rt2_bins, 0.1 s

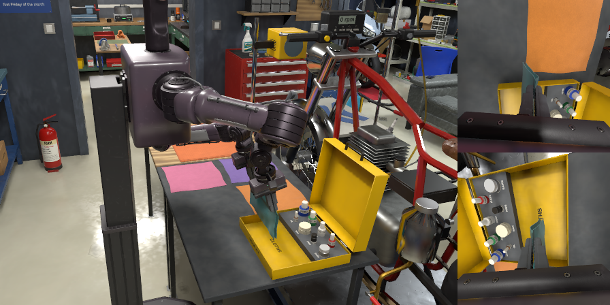R 382 -205 166, 27 -1 -96, -96 4 -27, 3. L 391 -1 167, 27 -1 -96, 96 -4 27, 2. Base. Camera -141 -1239 897, 30 86 -42, 95 -32 2

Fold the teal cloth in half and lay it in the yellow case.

0 133 117 128 128 127 129 242 133 117 128 128 126 129 255 128 128 128
